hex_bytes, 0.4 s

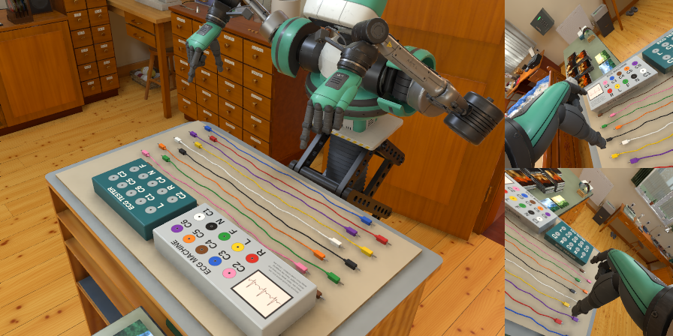R -128 494 1242, 0 100 0, -70 0 -71, 69, tips 15 -11 123, 16 103 124, 6 44 75, -10 40 67, -22 39 61. L 151 461 830, 0 100 0, 70 0 71, 70, tips 15 11 123, 15 -104 124, 6 -44 74, -10 -40 66, -22 -39 60. Camera 1613, 1 55 83, 100 -2 0

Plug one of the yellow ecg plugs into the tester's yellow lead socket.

6798FAAEF80D5FE81B9948028DC80480171080580080080080080080080080080060784AB7D80460E8028A480375A7F48018C87F4800800800800800800800800800
